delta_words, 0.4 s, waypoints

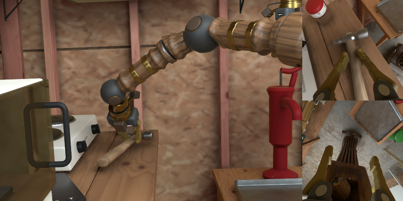R 396 49 1141, 0 100 0, 91 0 42, 100. L -73 299 1232, 18 77 61, 96 0 -28, 22. Camera 337, -1 15 99, 100 4 0

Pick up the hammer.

R right 1 near 1 tipaway 0 L left 13 up 77 near 61 tipnear 10 ccw 4 tipleft 9 close 22
